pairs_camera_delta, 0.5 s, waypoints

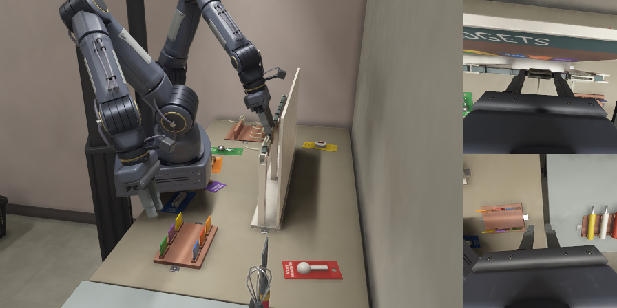R -174 123 958, 26 91 33, -21 39 -90, 24. L 119 -86 1324, 35 89 30, -21 39 -90, 59. Base. Camera 717, 0 -92 -40

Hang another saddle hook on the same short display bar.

R: rotation rx=-0.1 ry=+0.0 rz=+0.0 | L: position x=-5 y=-15 z=-2 | base forward=+0 left=+0 turn_left=+0.0
